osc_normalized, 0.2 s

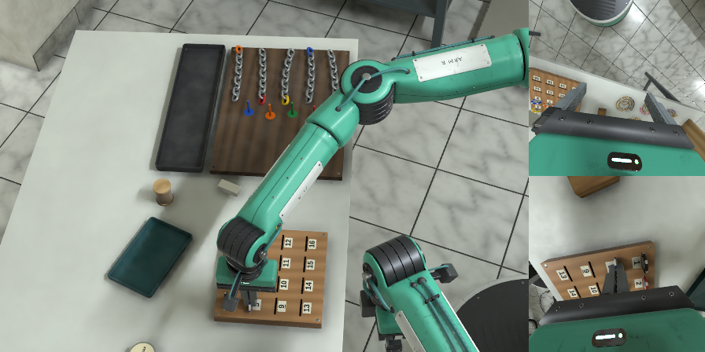R 725 41 41, 0 0 -100, 99 -17 0, 2. L 495 217 219, 0 0 -100, 0 100 0, 110. Camera 665 837 1476, 1 -61 -79, -100 6 -6

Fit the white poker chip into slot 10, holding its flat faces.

[0.004, 0.004, 0.049, 0.000, 0.000, 0.000, 0.99, 0.000, 0.000, 0.000, 0.000, 0.000, 0.000, -1.00]
